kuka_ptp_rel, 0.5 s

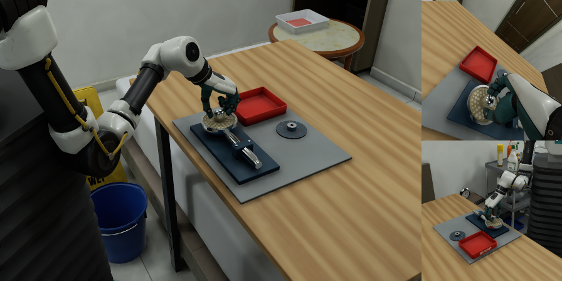R joints 7 5 103 -17 -81 38, 457 -317 89, 0 2 -100, 78 -63 -1, 33, tips 14 23 124, 24 71 125, 6 71 125, -10 41 63, -21 39 58. Torso joints 442. Base. Camera -399 -722 696, 72 36 -60, 44 -90 -2

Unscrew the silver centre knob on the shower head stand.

PTP_REL {A1 16.71, A2 -5.11, A3 -25.36, A4 -16.11, A5 -26.45, A6 53.99}
GRIP(21.4)
SET_thumb({thumb_x 1.3, thumb_y 11.0, thumb_z -2.1})
SET_index({index_x -0.9, index_y -6.3, index_z -0.9})
SET_middle({middle_x 0.0, middle_y -4.3, middle_z -0.9})
SET_ring({ring_x 0.0, ring_y 0.0, ring_z 0.7})
SET_little({little_x -0.2, little_y 1.0, little_z -0.3})
